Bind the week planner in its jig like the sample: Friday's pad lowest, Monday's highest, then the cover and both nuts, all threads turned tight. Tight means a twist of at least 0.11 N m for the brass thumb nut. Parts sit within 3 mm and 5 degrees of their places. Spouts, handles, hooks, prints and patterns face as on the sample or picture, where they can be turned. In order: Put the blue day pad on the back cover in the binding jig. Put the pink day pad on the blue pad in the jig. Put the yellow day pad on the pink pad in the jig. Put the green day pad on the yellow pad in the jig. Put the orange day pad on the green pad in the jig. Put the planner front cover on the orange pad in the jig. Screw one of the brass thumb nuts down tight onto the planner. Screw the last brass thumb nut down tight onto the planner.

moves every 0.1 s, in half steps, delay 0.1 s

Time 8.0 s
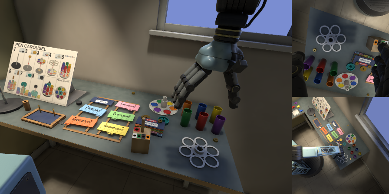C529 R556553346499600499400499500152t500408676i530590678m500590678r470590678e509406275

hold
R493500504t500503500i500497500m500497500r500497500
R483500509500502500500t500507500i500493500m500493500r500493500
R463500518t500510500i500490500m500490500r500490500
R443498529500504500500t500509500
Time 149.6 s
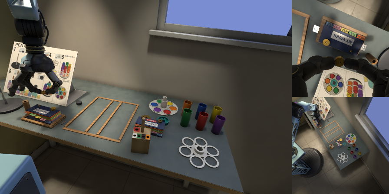C529 R396587394499599490400498493017t500477658i530610668m500517660r470611668e428426338

R450538506500474500500
R467546505502482501500
R483542501502490501500
R491534502
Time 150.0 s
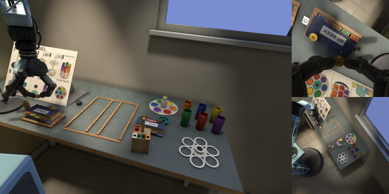C529 R387595395501599490403498476017t500477658i530610668m500517660r470611668e423434344

R498520501
R502510499500500500500
hold
hold
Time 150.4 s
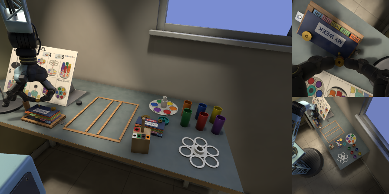C529 R387599395501599490403498475017t500477658i530610668m500517660r470611668e423436345

hold
R501502496501500498500
R503506490500500494500
R503510490498500493500
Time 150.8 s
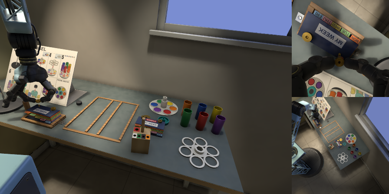C529 R387600394503599490403500475017t500477658i530610668m500517660r470611668e421436345

R502510492499500496500
R504510495
R501508496501500498500
R498508499
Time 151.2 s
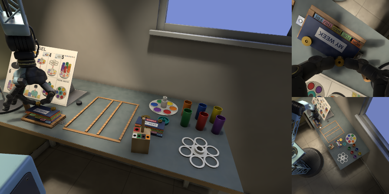C529 R388602393506599490403503475017t500477658i530610668m500517660r470611668e419437345

R499508502
R500508500
hold
R501502498
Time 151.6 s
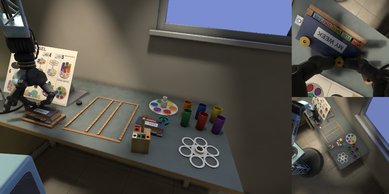C529 R387603393506599490403503475017t500477657i530610668m500517660r470611668e418438345

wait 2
R500500500
R500500500499500502500
R500500500504500507500
R502502501510500515500
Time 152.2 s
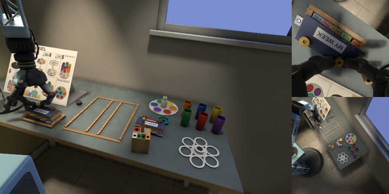C529 R387603393505599490403502475016t500477657i530610668m500517660r470611668e420437346

R502502501511500520500
R502502501511506518500
R502502501507528511500
R500500500503554505500
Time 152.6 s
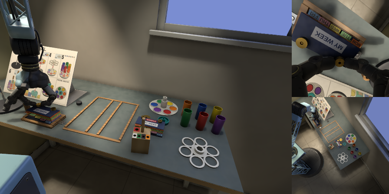C529 R387604393493600498403492479017t500477657i530610668m500517660r470611668e426435345

R500500500501582502500e452488480
R500500500501600502500
R500500500501608502500t500502499i500499501r500499501
R502500501503610505500
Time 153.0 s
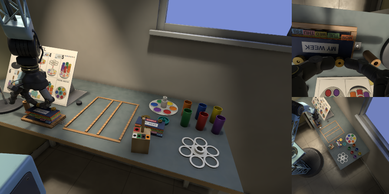C529 R387604394491600504409491541017t500477657i530610668m500517660r470611668e415432340

R502500501508608509500
R500500500512606510500
R500500500510592507500
R500500500508578502500
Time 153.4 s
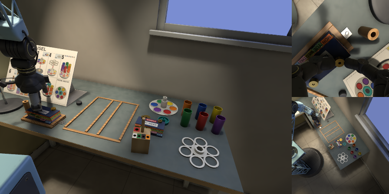C529 R388604394494599516467483593016t500478657i530609668m500518660r470610668e402431333

R500500500504570499500
R498502499502570499500
R498502499501570498500
R498502499501570498500
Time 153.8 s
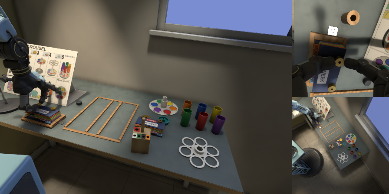C529 R388603394503598519520481596016t500478657i530609669m500517660r470610668e383434324

R498502499500576500500e393550447
R498502499498584501500
R498502499497592503500
R501502498493600510500
